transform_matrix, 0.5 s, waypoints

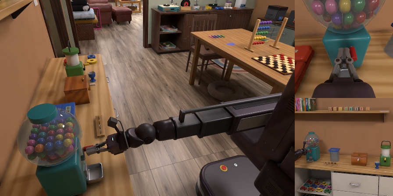R 63 846 145, 1 99 -15, 100 -1 -1, 0. Camera -377 784 638, 79 -24 -57, -29 -96 1
matrix: 0.007 1.000 0.009 0.063 0.147 -0.010 0.989 0.846 0.989 -0.005 -0.147 0.145; gripper: 0.000

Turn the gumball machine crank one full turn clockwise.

matrix: 0.027 0.998 0.060 0.107 0.300 -0.065 0.952 0.847 0.953 -0.007 -0.302 0.115
